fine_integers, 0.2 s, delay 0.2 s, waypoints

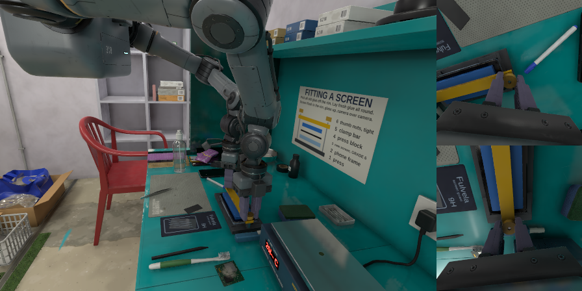R 459 -159 806, 0 0 -100, 96 28 0, 24. L 425 28 805, 0 0 -100, 30 95 0, 24. Base. Camera 319 -706 1185, 8 95 -31, 100 -7 4
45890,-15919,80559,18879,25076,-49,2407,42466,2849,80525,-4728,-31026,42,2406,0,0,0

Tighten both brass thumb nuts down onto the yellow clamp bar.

45887,-15922,80560,27827,14561,-67,0,42459,2761,80510,-17523,-26022,13,6,-52,-8,-1
